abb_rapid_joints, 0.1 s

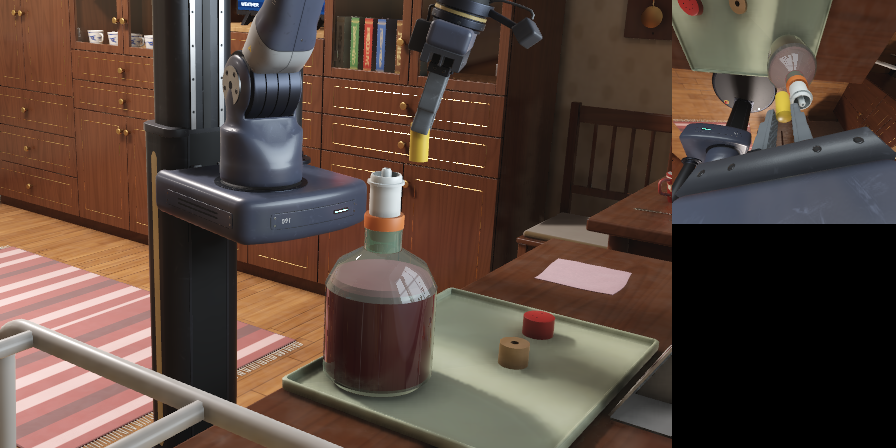R joints 8 40 58 -11 94 -45, 546 -113 333, -21 -16 -96, 60 -80 0, 22. Torso joints 516. Base. Camera 1253 -870 490, -72 64 -27, 65 76 3
MoveAbsJ [8.3,39.6,57.5,-10.9,93.8,-44.6], vmax, fine, tool0;
g_MoveTo 21.6;
Set_torso [516.3];
Set_base [0.0,0.0,0.0];

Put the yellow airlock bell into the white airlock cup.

MoveAbsJ [11.8,39.1,56.5,-11.7,94.9,-48.3], vmax, fine, tool0;
g_MoveTo 0.0;
Set_base [0.0,-0.1,0.0];
